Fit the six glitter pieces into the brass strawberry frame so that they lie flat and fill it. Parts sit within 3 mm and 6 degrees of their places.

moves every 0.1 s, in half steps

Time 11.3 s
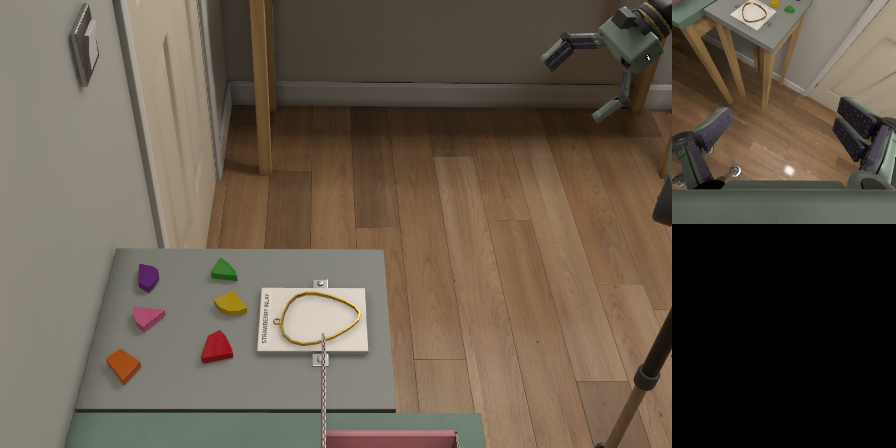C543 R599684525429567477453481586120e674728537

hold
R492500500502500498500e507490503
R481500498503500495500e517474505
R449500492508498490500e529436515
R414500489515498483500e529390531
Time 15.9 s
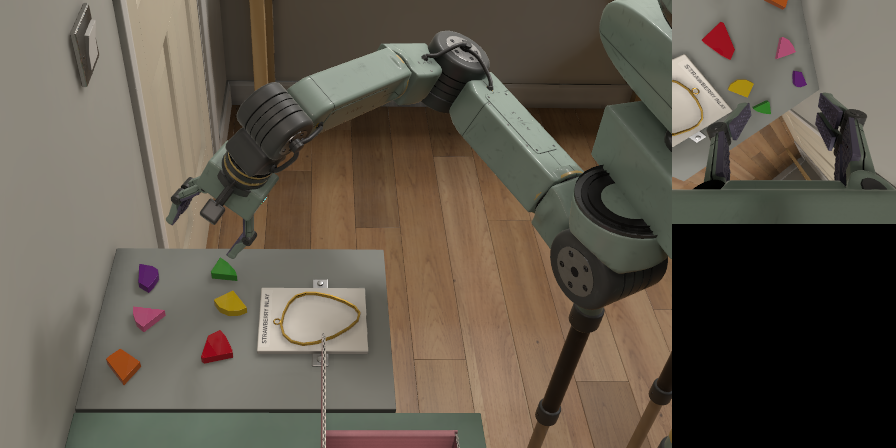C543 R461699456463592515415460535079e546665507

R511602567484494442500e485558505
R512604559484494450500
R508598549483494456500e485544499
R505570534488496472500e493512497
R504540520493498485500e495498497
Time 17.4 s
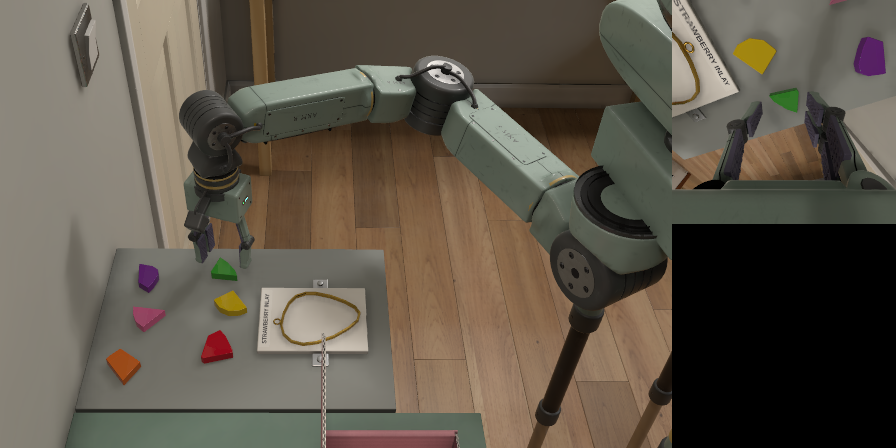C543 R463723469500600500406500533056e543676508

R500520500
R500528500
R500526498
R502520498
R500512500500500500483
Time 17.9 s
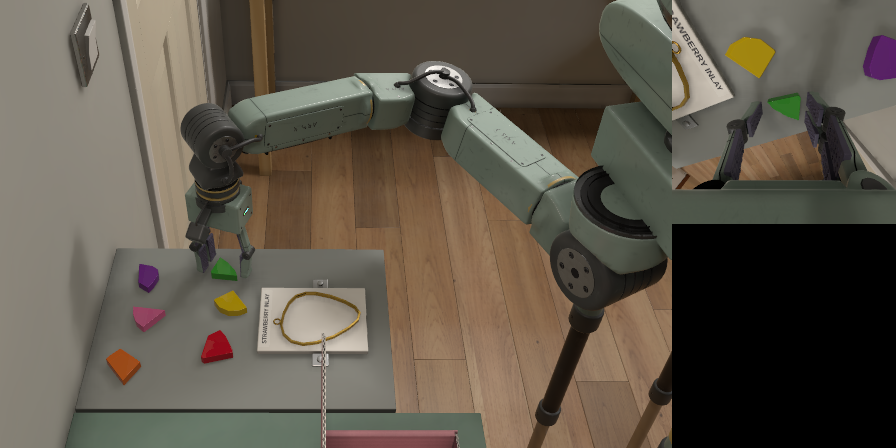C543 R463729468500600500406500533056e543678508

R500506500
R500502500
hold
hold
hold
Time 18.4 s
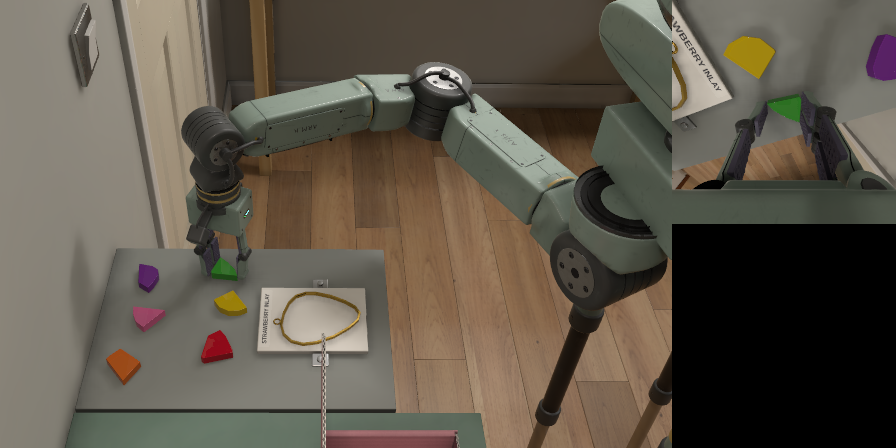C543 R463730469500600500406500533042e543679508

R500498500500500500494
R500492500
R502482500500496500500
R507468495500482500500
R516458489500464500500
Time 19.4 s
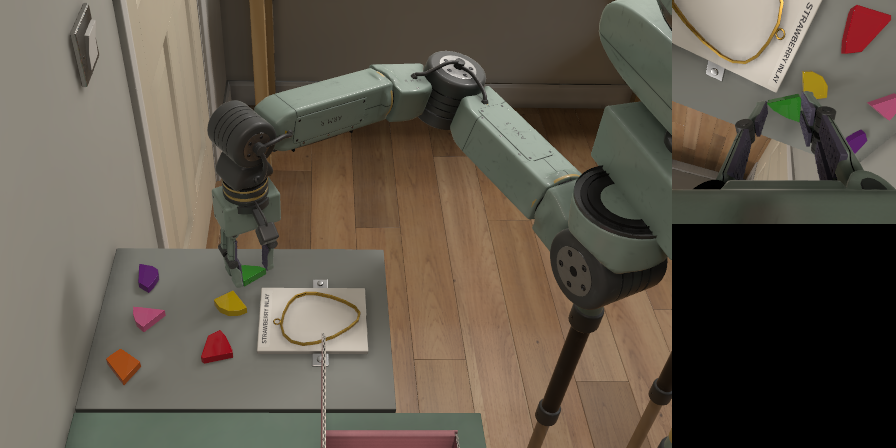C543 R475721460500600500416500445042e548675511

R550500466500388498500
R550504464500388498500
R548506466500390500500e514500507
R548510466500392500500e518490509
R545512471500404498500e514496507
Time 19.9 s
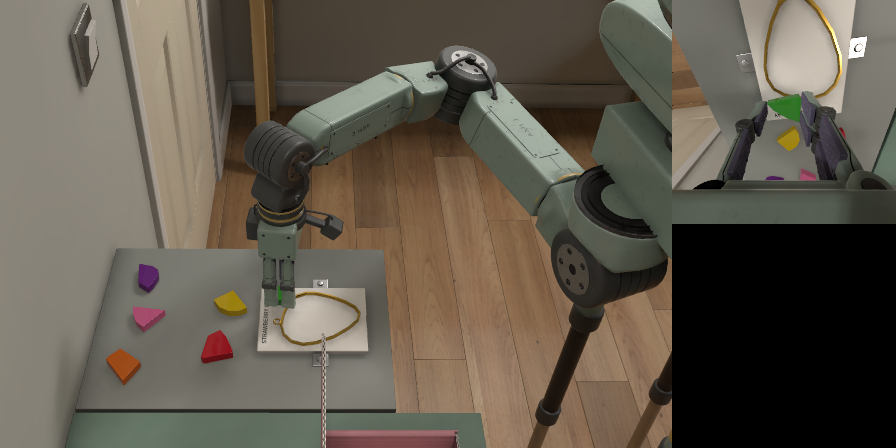C543 R487723451499600500498500400042e552674513

R534512477500428498500
R518508488500456498500
R507504495
R502500498500494500500
hold
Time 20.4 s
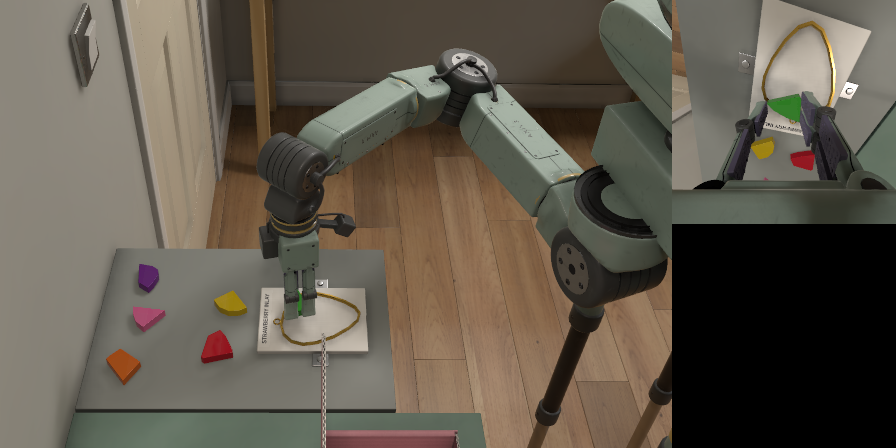C543 R491724449500600500526500403042e553676513

hold
hold
R500504498
R498506498
R498508498
R500506500
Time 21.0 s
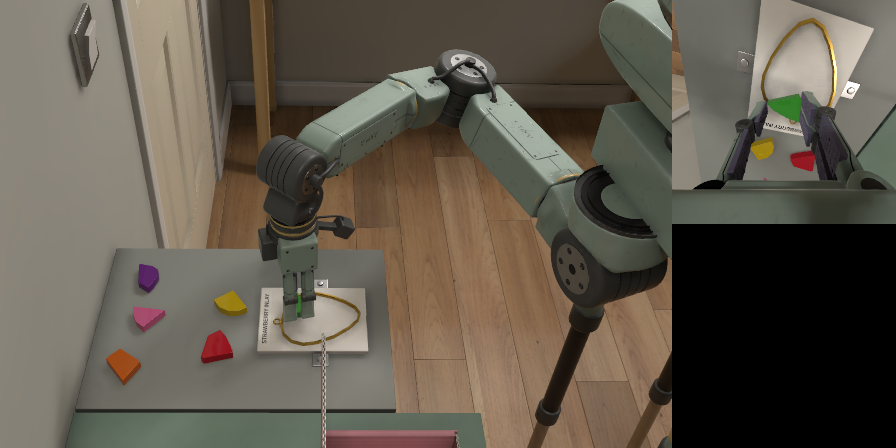C543 R491725448500600500526500403042e552676513

R502506500
R500506500
R498508500
R496508501500500500510
R498506500500500500506
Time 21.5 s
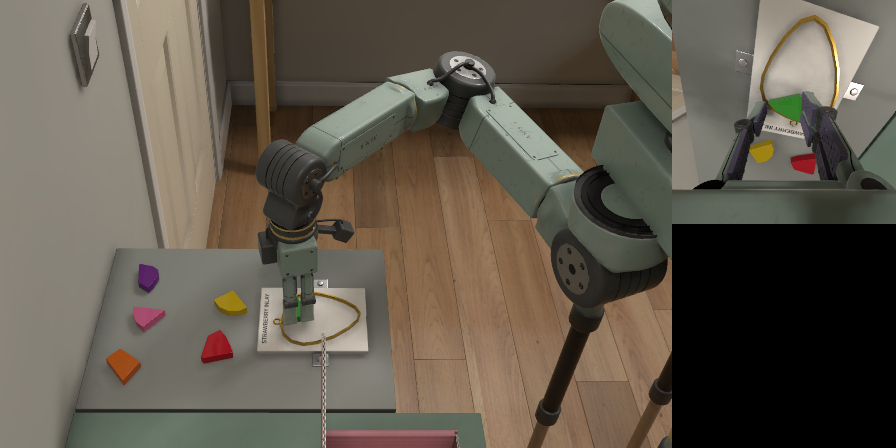C543 R490727449500600500526500403047e552677513

R498502500
hold
hold
hold
R500494500
R498488500500504500500
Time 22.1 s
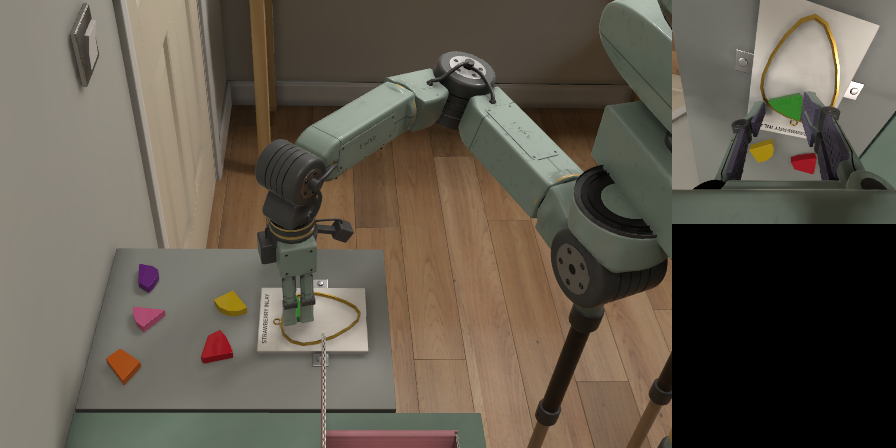C543 R490727449500600500526500403048e552677513

R490478502500516500500
R478474504500532500500
R456478507500556500500
R440490508500578500500
R429498510500594500500
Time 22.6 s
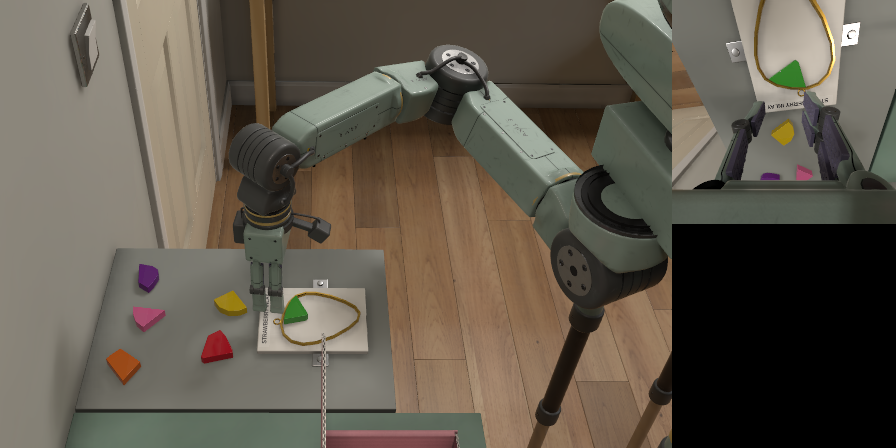C543 R481722450501600500481500402048e548672510

R429504510500598500500
R429506510500596502500
R437506511500586502500
R455506509500562502500
R474504505500536502500
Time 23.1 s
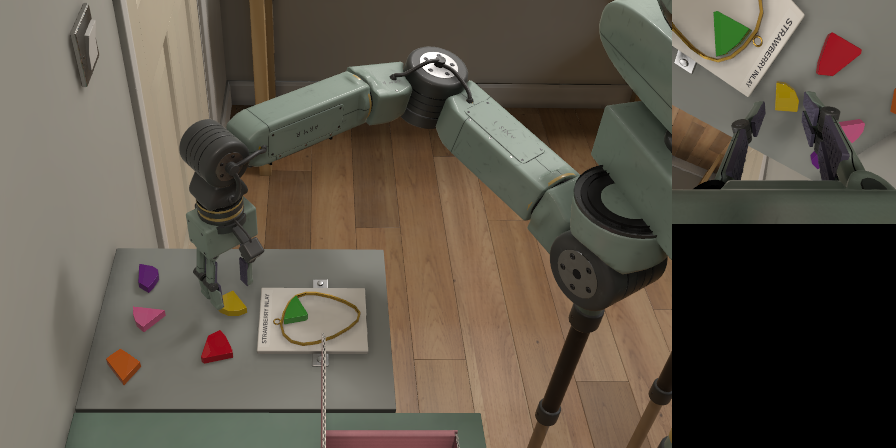C543 R466724453501600500421500438048e540670504

R490502500500516502500
hold
hold
hold
R500510502
R500518500
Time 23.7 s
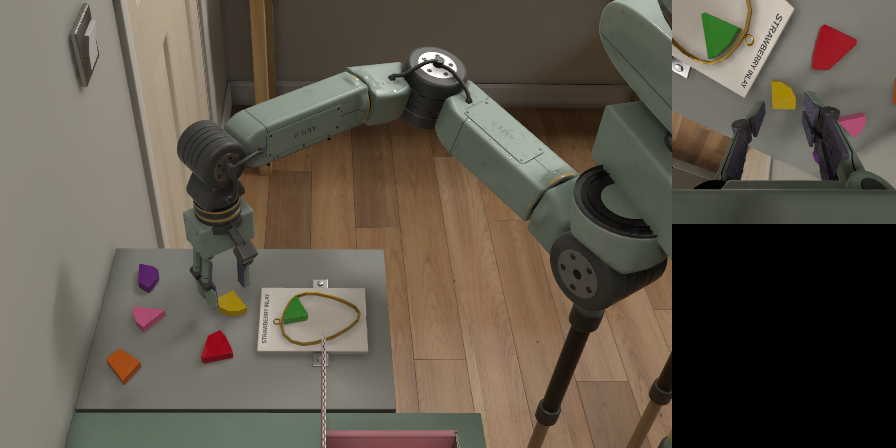C543 R465724453500600500419500442048e539670504

R500526500
R500524500
R500520500
R500512500
hold
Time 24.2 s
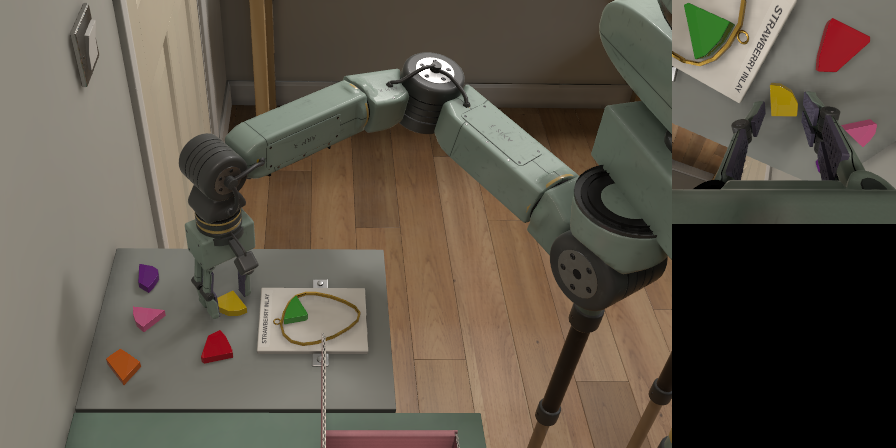C543 R465729453500600500419500442048e539672504

hold
R500500500500500500482
hold
hold
hold
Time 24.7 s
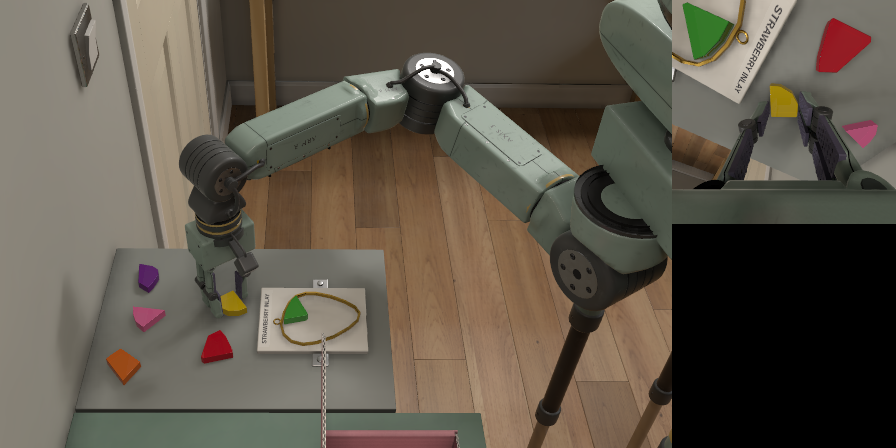C543 R465730453500600500419500442034e539672504

hold
hold
R500498500
R500490500500500500494
R502478500
R515460493500506500500
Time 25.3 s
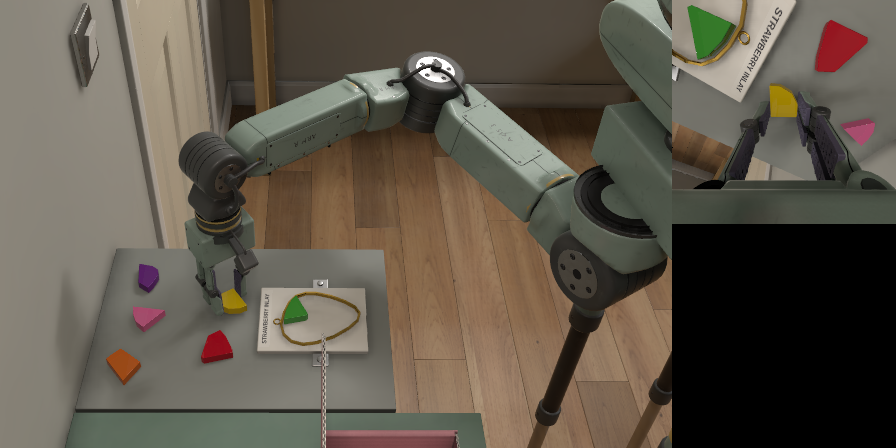C543 R465727453500600500419500442034e539671504

R534452485500514500500
R563464469500524500500
R588486458500532498500
R600504451500536498500
R593512455500534498500
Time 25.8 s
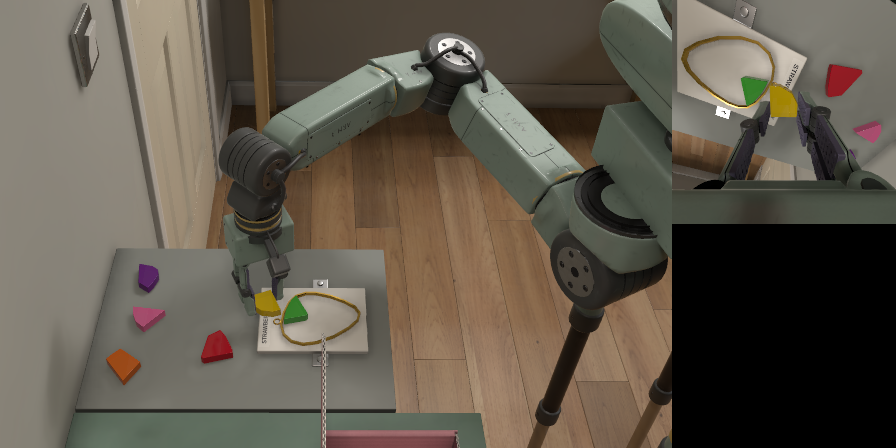C543 R482721444499600501408500461034e546665507

R569512468498526498500
R539508482498516498500
R517504493
hold
hold
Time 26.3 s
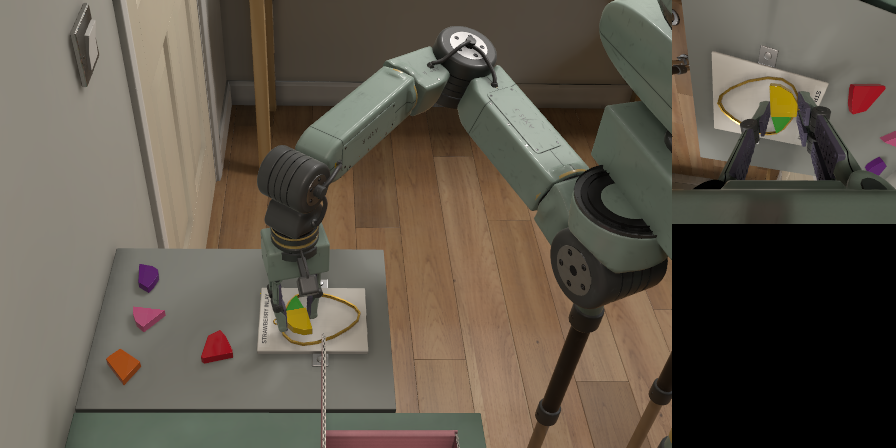C543 R492723440500600500404500473034e550664509

hold
R500502500
R500504500
R500508500
R500510500500498500500
R500510498
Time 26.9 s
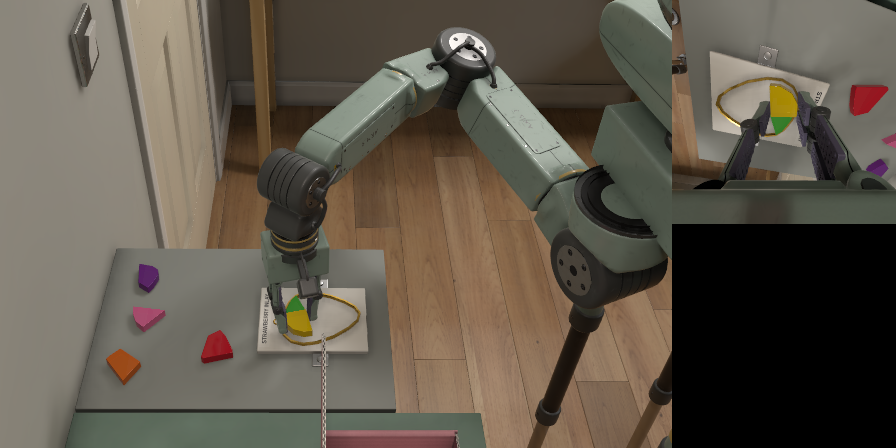C543 R492724440500600500404500473034e550665509

R500510498
R500510500
R500512502
R498510502
R498508500
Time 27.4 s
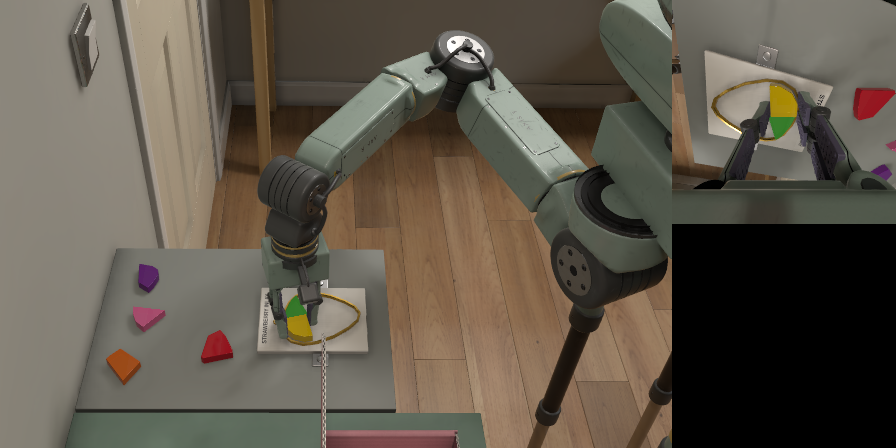C543 R492727440500600500404500472034e549666510

R500504498500500500510
R500502500500500500506
R500500500
hold
hold
hold
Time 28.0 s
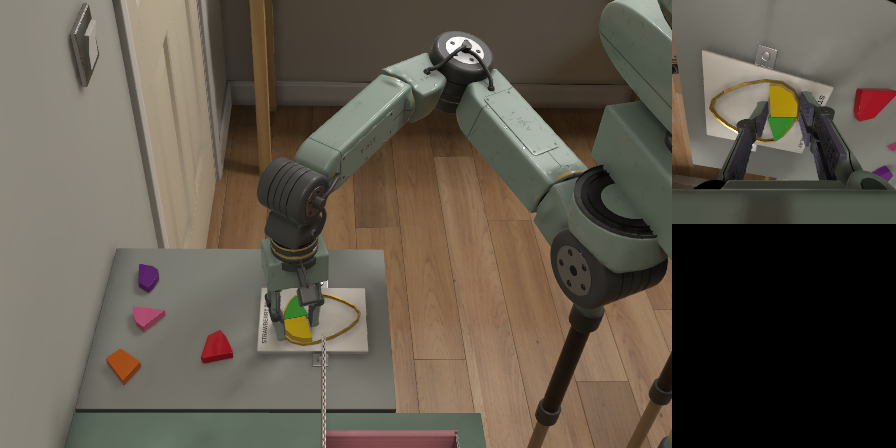C543 R492727440500600500404500472040e549666510

R500494500
R498488498500502500508
R485478495500508500500
R465474489500516500516
R435482480500528500500
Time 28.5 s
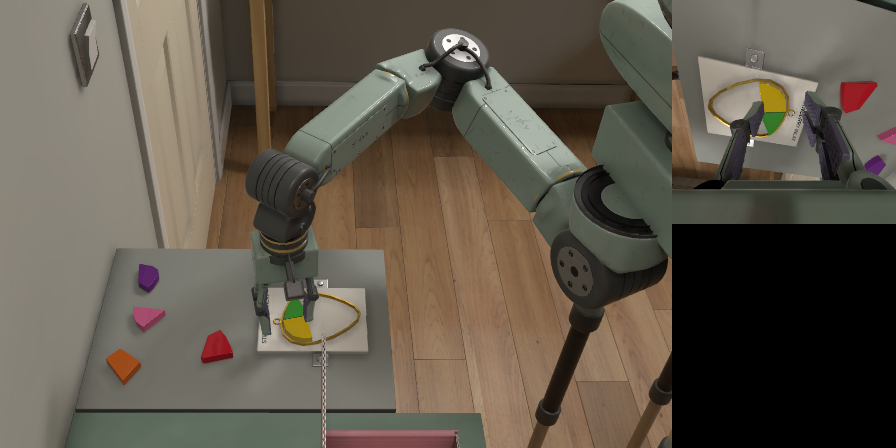C543 R487723438500600500402500480055e547664507

R413494470500538500500
R400504467500544500500
R406506468500542502500
R432506477500532502500
R458504486500520502500
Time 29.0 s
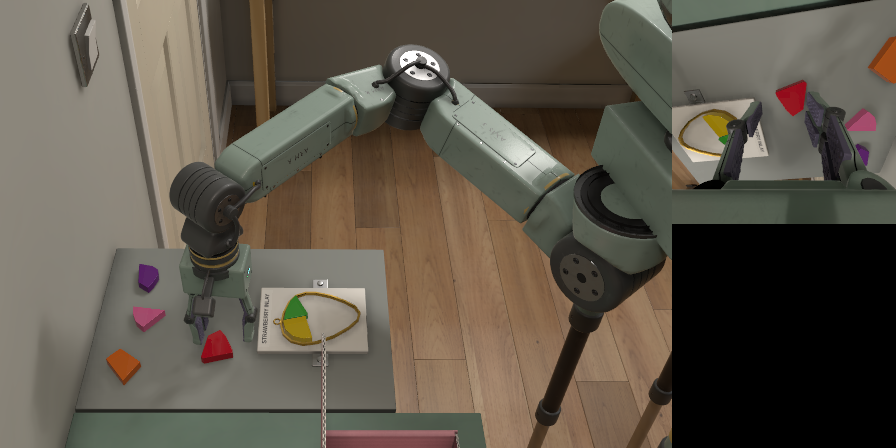C543 R466724431501600500401501511056e531663494

R483504495
hold
hold
hold
R498508500
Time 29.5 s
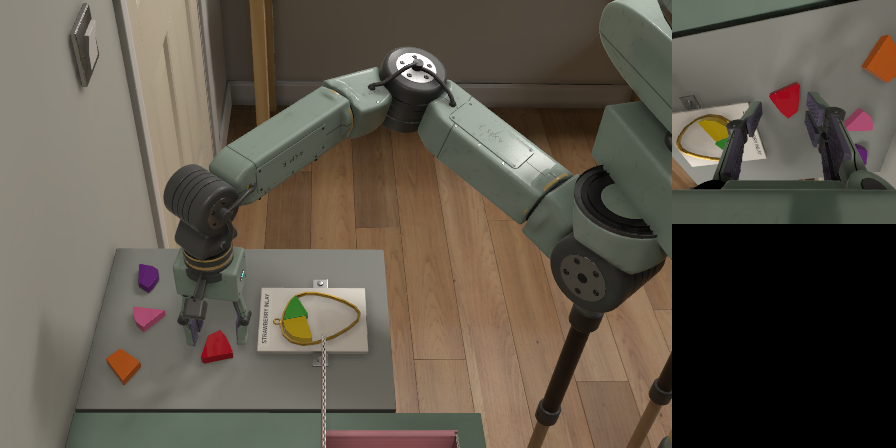C543 R464724431500600500401500514056e530663493

R500516502
R500524502
R500524500
R500518500
R500512500500500500482
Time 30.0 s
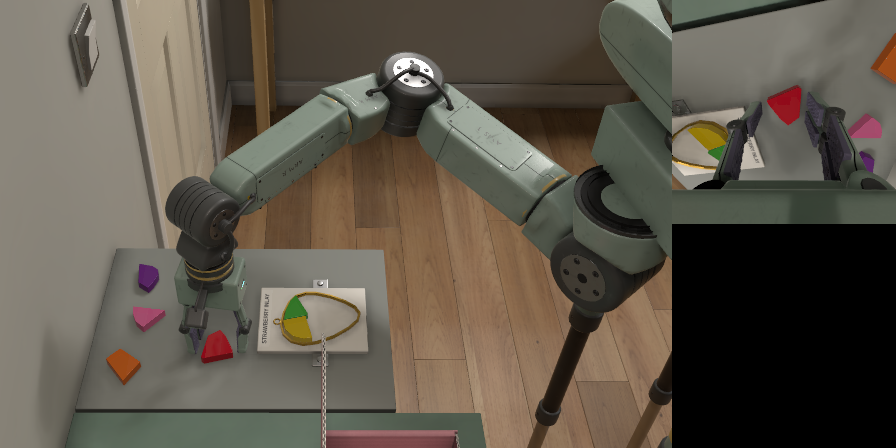C543 R464729431500600500401500514056e530666493

hold
hold
hold
hold
hold
R500498500
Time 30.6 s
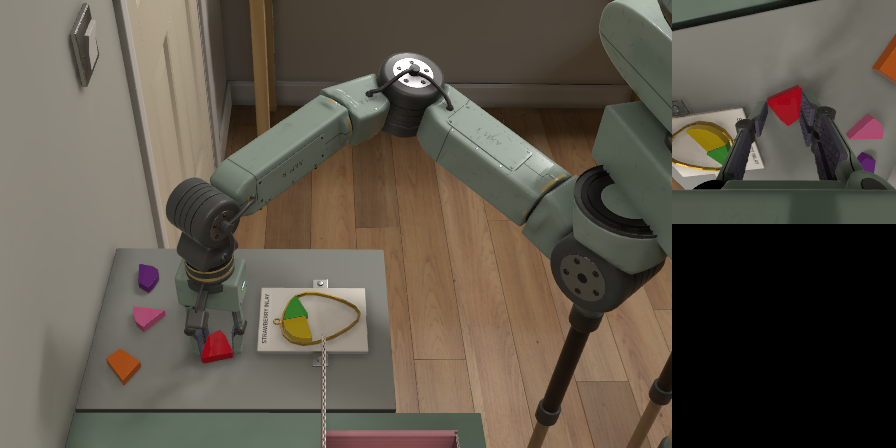C543 R464730431500600500401500514042e530666494

R500490500500500500495
R502478500500502500500
R513460502500514500500
R527452505500532500500
R549460511500560500500
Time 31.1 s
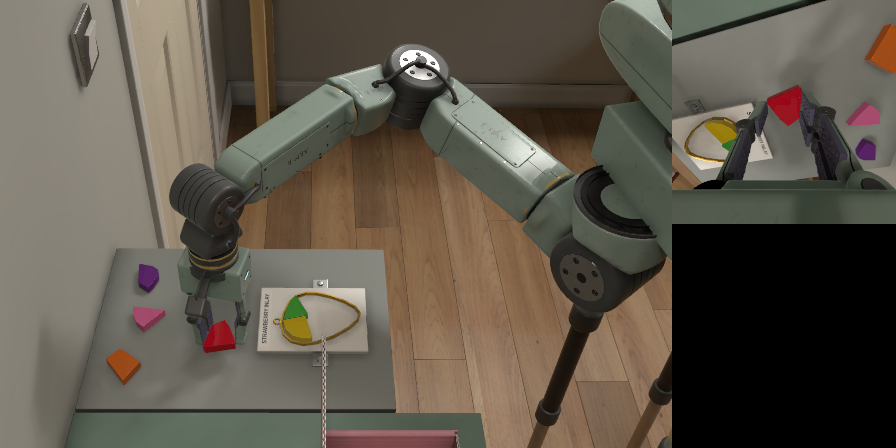C543 R467723431499600500403499524042e532662494

R566480515500582498500
R577494517500594498500e549494541
R579500517500598498500e551498541
R581504519500600498500e549512543
R581504519500600498500e553504539
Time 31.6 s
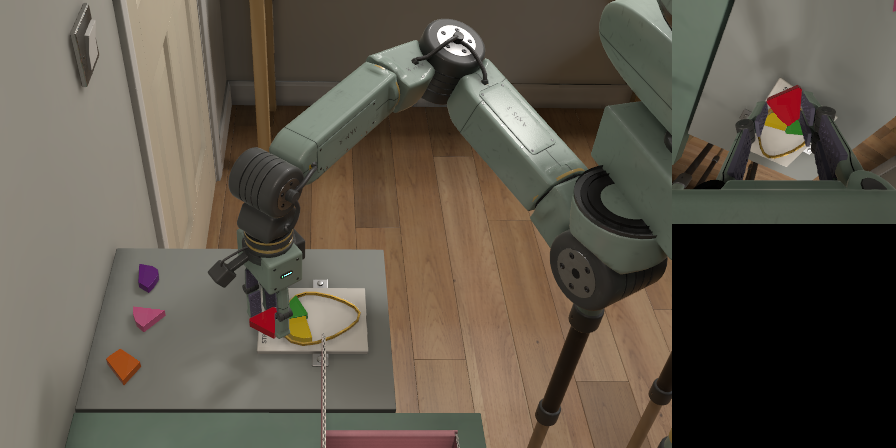C543 R485720436499600500450500587042e545658504

R579510517500598500500e556494534
R571514517500590498500e547506529
R551512510500564498500e531514522
R530508506500540498500e517512513
R511504502
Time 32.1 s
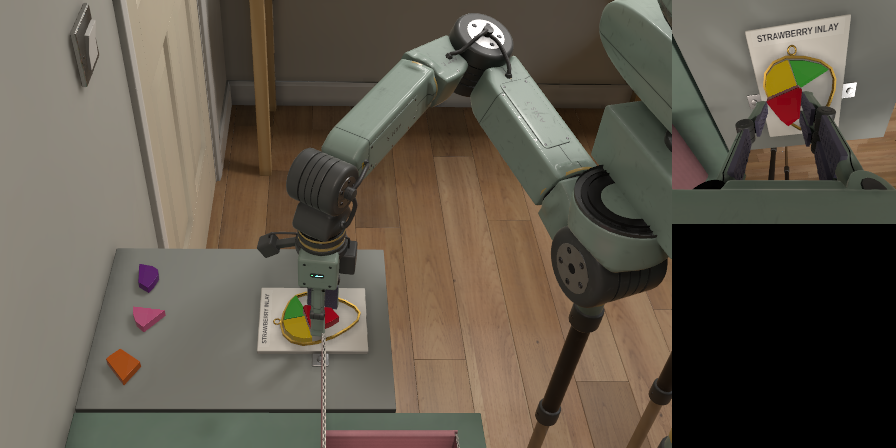C543 R501723439500600500513500599042e555659511

R504502499500506500500
hold
R500500500500500500500
hold
R500502500
R500506500
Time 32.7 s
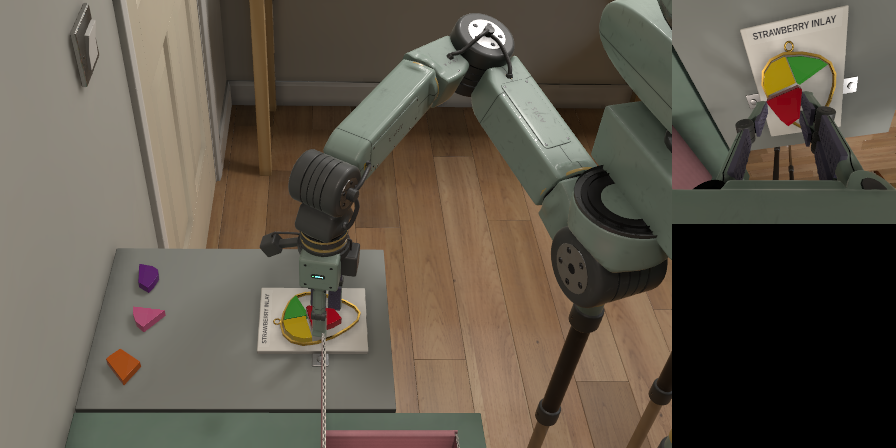C543 R501723439500600500516500599042e556659511

R500508500
R500508500
R500510500
R500510500
R500510500
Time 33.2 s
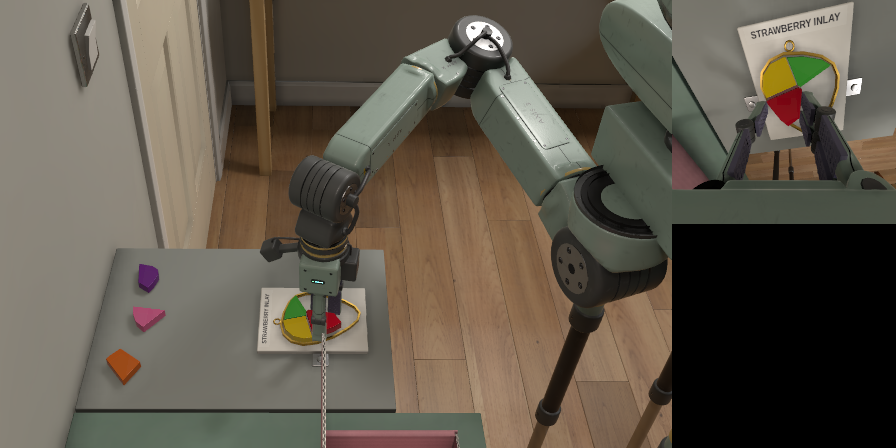C543 R501726439500600500516500599042e555660511

R500508500
R500508500
R500508500500500500510
R500506498500500500506
hold
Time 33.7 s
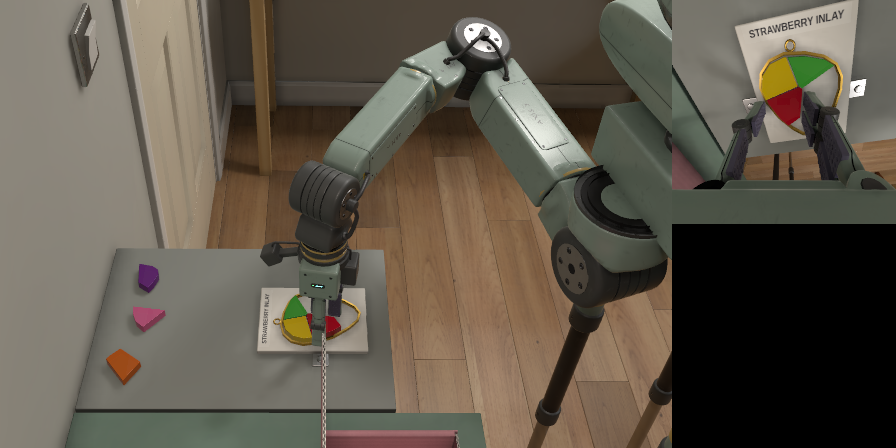C543 R501727439500600500516500599048e555661511

hold
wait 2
R498494500
R496488503500496500500
R481478508500486500500
R460474516500470500497
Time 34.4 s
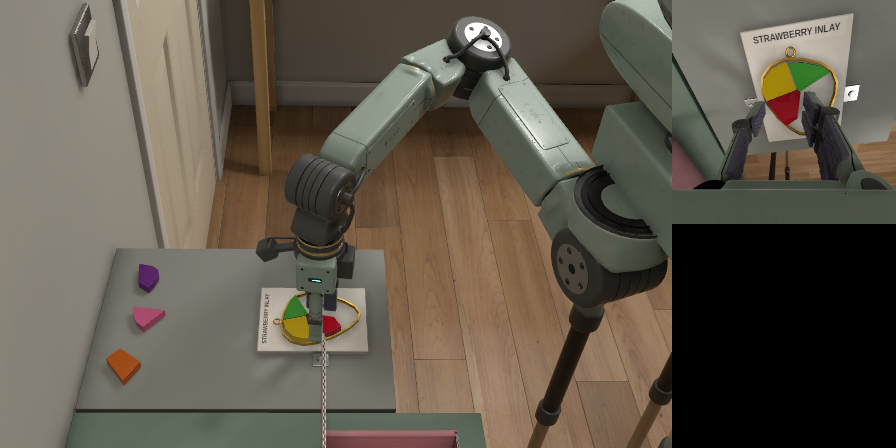C543 R499724440500600500509500600048e555661511

R426480529500444500500
R400492540500422500500
R383498548500408500500
R378500551500404500500
R374500552500402502500
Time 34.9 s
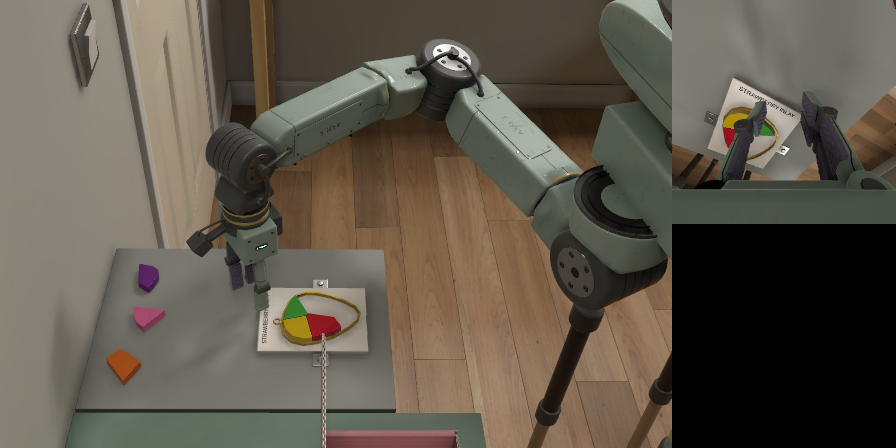C543 R472722451501600499441501581045e544668507

R374502552500402502500
R372502552501400504500
R376504551503404504500
R379504548503406504500
R389506545502414502500
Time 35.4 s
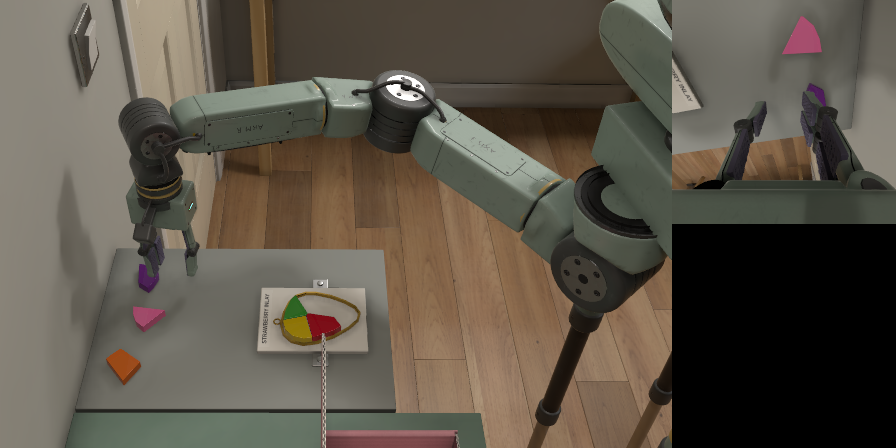C543 R441723463501600499400501509045e527673493

R419506532500438502500
R453504520501464504500
R480502510503484504500
R493500504503494504500
hold
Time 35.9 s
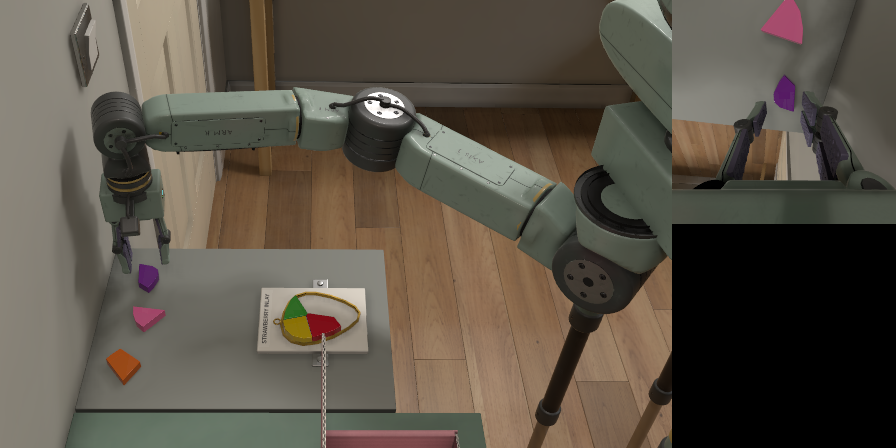C543 R432724467500600500401500485045e520674484

hold
hold
hold
R500508500
R500518500
R500526500
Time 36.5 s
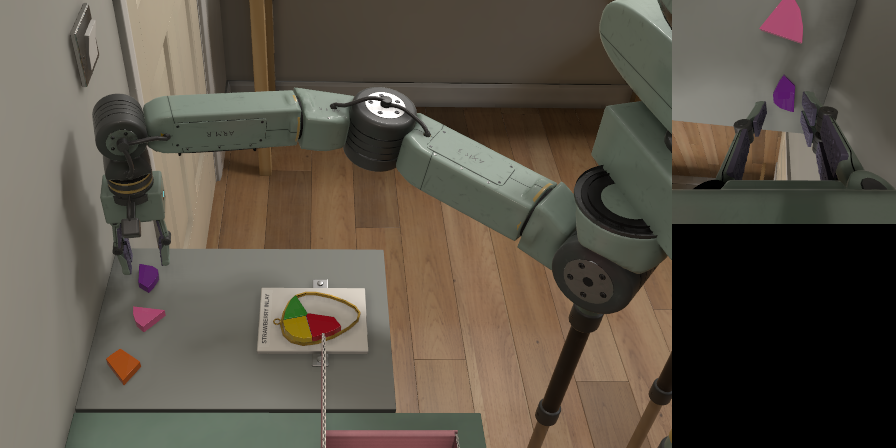C543 R432725467500600500401500485045e520675485

R500524500
R500518500
R500512500500500500481
hold
hold
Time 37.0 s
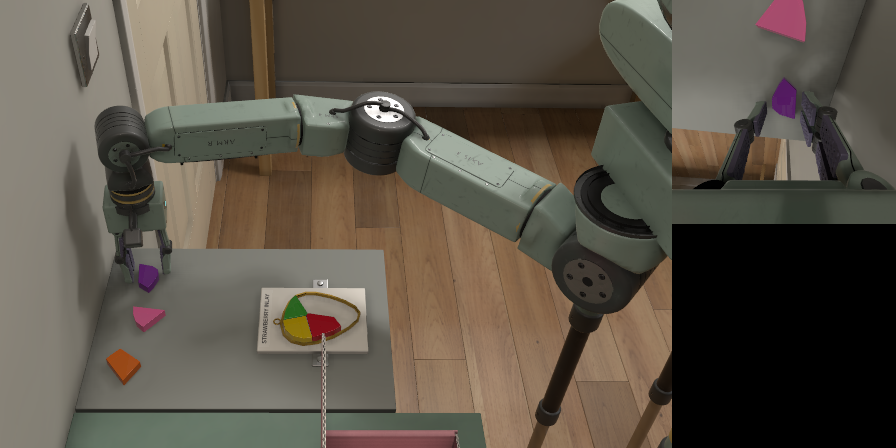C543 R432729467500600500401500485042e520677485

hold
hold
hold
R500498500
R500490500500500500494
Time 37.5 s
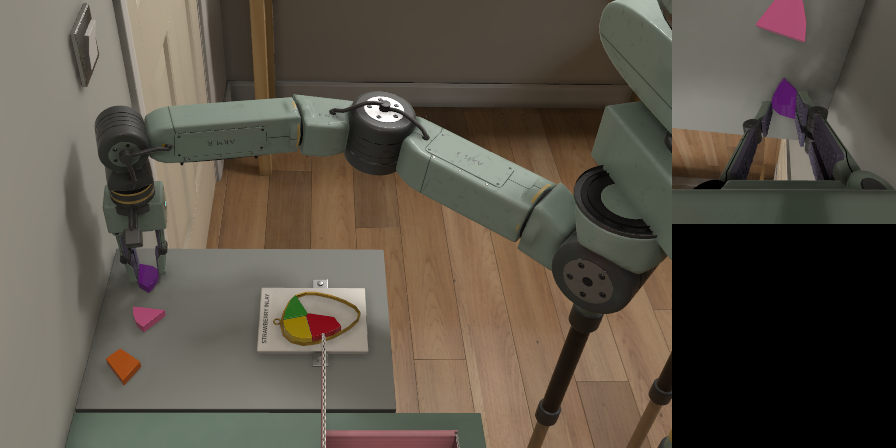C543 R432729467500600500401500485029e520677485

R504478499
R521460494500502500500
R545450489500506500500
R582462482498512500500
R617482475498518498500
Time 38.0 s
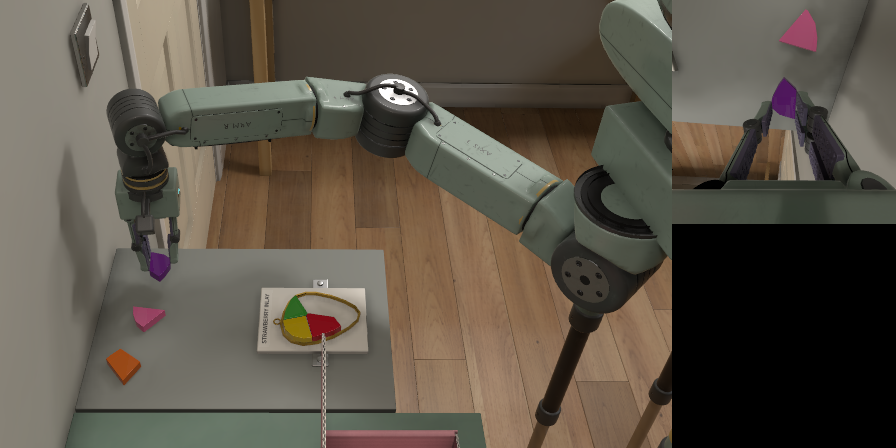C543 R441720465499600500401499490029e527672492

R639496468500522498500
R644498467499522496500
R640500468497522496500
R642502468497522496500e580504555
R646502465497522496500e579502548
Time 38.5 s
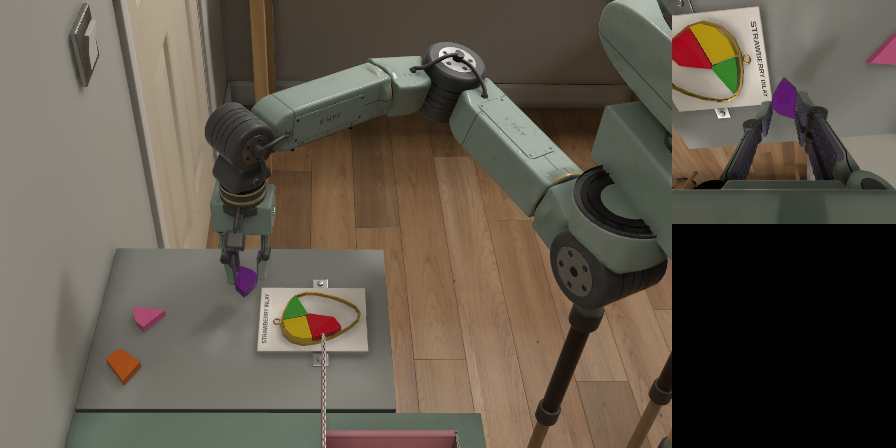C543 R476720457498600501400498509029e549671510

R640504466499520496500
R638510466499520496500
R625514471500520498500
R591512478498514498500
R553508488497508496500
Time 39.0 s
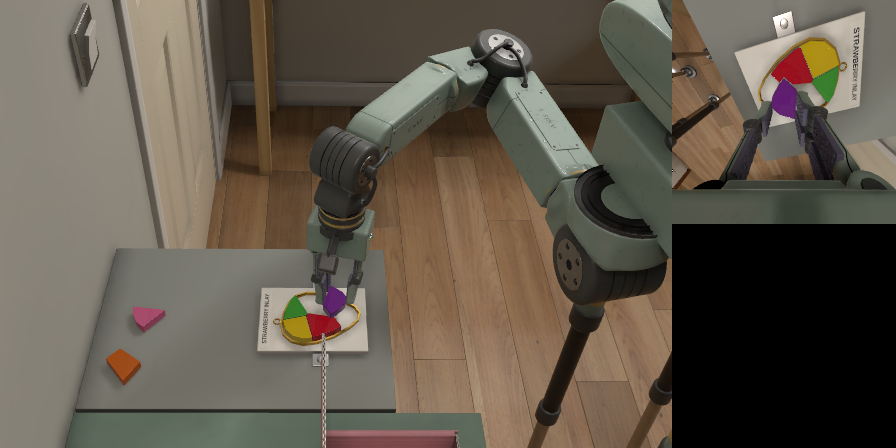C543 R508722449498600501403498525029e566670518

R523504493499504496500
R508502498500502498500
R500500500
hold
hold
R498502500
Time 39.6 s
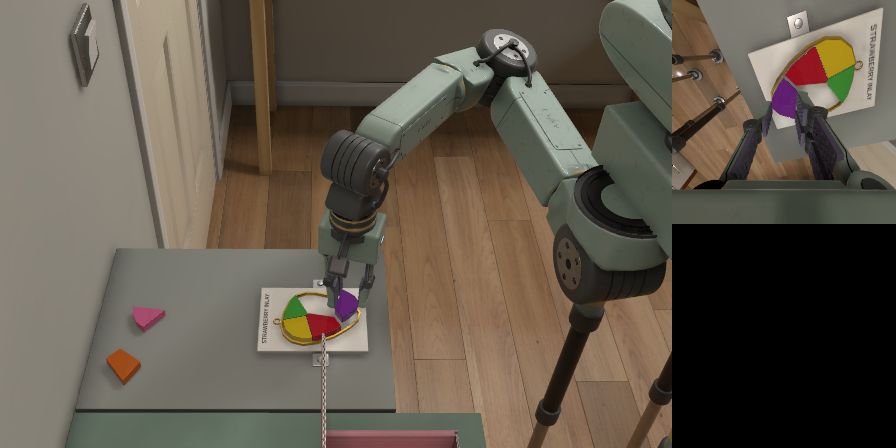C543 R511723448500600500404500526029e567670519

R498506500
R498510500
R500510500
R500510500
R500510500
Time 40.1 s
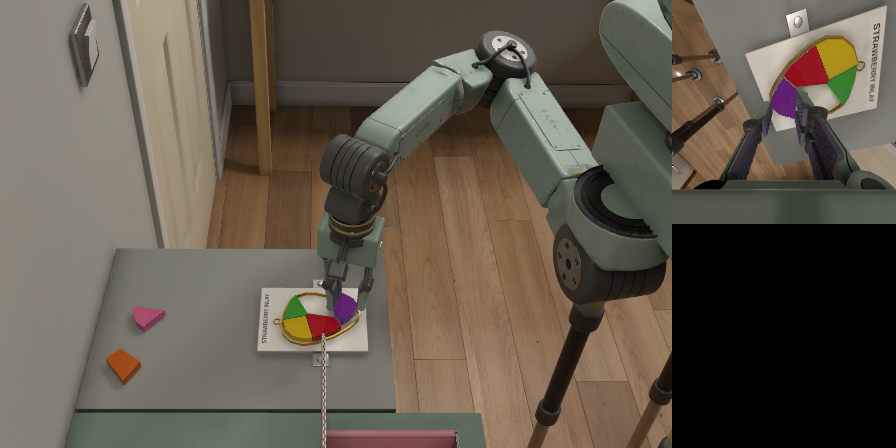C543 R511725448500600500404500526029e567671519

R500510500
R500510500
R500508500
R500508500500500500510
R500504500500500500506
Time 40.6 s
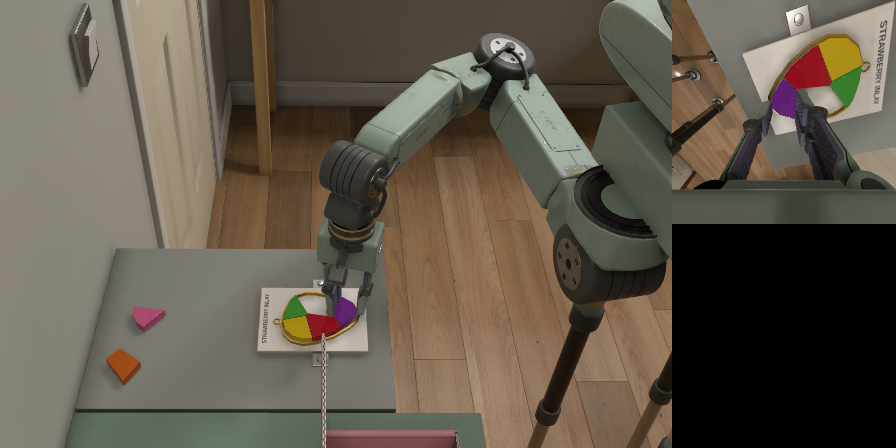C543 R511727449500600500404500526029e567672519

hold
hold
hold
hold
R500494500
R498488498500500500503
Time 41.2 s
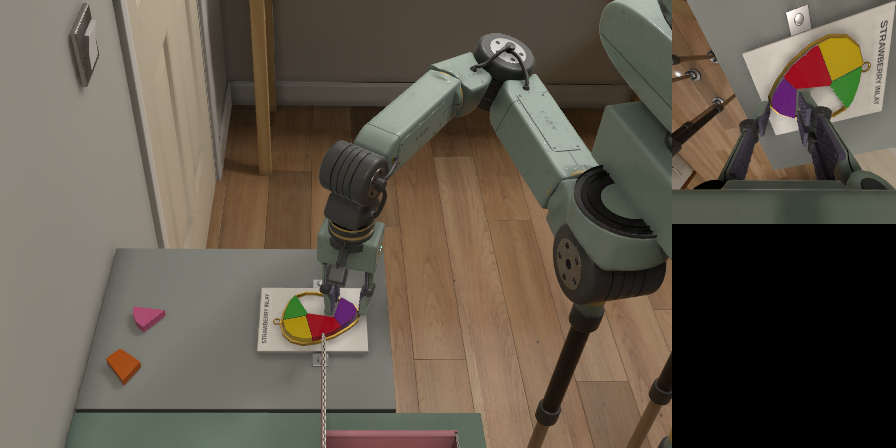C543 R511727449500600500404500526036e567672519

R480478494500494500500
R456476484500484500507
R415480472500470500500
R384490460500458500503
R364498452500452500500
